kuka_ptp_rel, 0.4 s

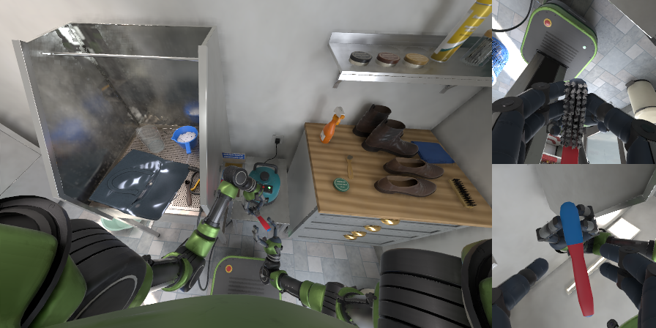R joints -67 -15 55 -118 -104 78, 311 -54 884, 62 47 63, -61 80 0, 55, tips 0 -37 145, 12 36 146, -12 35 146. L joints -23 0 111 36 -92 156, 372 -9 901, -37 -9 -93, 45 -89 -9, 16, tips 0 19 144, 12 -15 147, -12 -14 146. Torso joints 660. Base. Head 5 55. Camera 104 6 1655, 57 5 -82, 9 -100 0

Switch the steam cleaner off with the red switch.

R: GRIP(55.2)
L: GRIP(1.6)
